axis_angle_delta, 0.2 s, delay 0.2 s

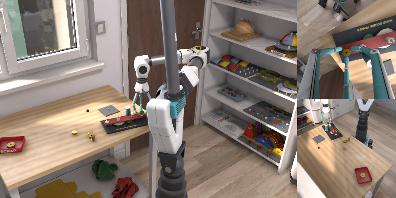R 334 -361 836, 0 0 -100, 100 3 0, 35, tips 0 -24 199, 21 12 200, -21 12 200. Base. Camera -378 1152 1854, 35 -80 -49, -91 -41 1

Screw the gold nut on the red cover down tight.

position: 0.0 0.1 0.0; rotation: 0.00 0.00 1.00 12.0; gripper: 3.6; thumb: 0.0 0.0 0.0; index: 0.0 0.0 0.0; middle: 0.0 0.0 0.0
base: 0.0 0.0 0.0
